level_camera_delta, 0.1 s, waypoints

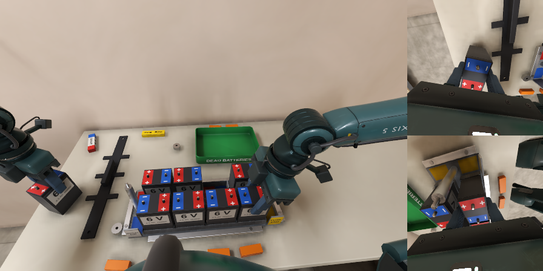R 116 396 219, -25 97 -2, 8 0 -100, 47. L -388 403 260, 0 100 0, 96 0 -28, 47. Base. Head -10 42. Camera 485, 0 67 74, 100 0 0

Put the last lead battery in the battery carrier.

R500500500499500500490 L500498500500499500490 B500500500
